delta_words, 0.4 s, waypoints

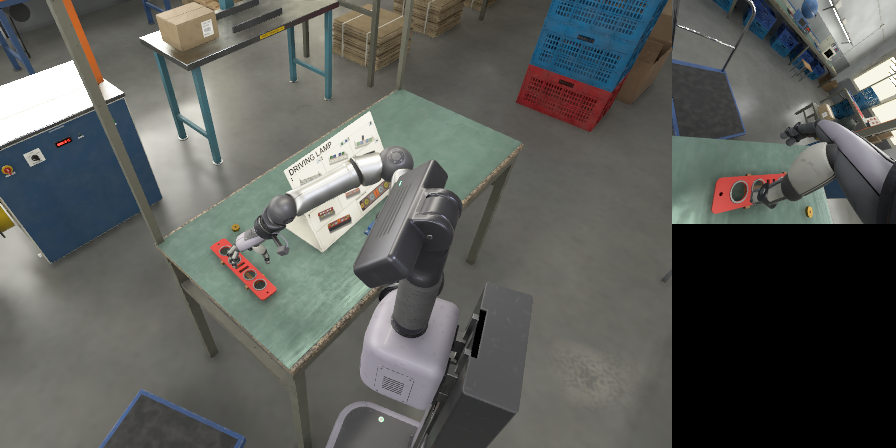R -213 923 713, 0 100 0, -100 0 -8, 71, tips 12 -3 104, 20 82 106, 5 81 105, -9 34 55. Base. Camera 1915, 1 74 68, 100 -1 0

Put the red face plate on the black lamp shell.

R left 50 down 84 away 84 ccw 30 close 1t500500500i500500499m500501499r500500500 B500500500
